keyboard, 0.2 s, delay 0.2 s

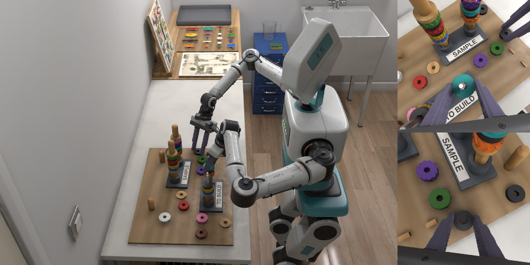R -53 1308 1518, -23 93 -30, -79 0 61, 43. L 2 1192 1276, -32 93 19, 52 0 85, 48. Base. Camera 1335, -2 62 78, 100 4 0

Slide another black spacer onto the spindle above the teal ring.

R> x10 L> z14
